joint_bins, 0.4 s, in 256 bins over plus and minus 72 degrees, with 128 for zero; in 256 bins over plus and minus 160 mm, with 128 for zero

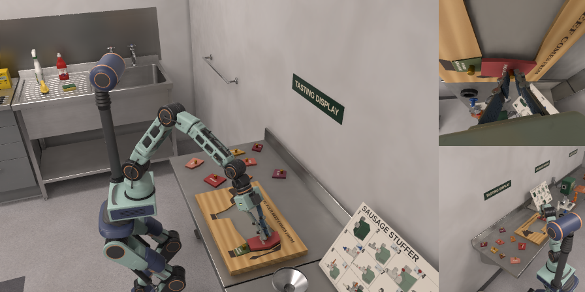R joints 26 30 -20 92 4 26 13, 517 -466 74, 32 -46 -83, 83 56 0, 15. Torso joints 266. Base. Camera 155 -1556 1142, 15 85 -50, 98 -19 -2

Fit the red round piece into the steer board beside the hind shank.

129 130 129 129 129 125 128 15 128 128 128 128
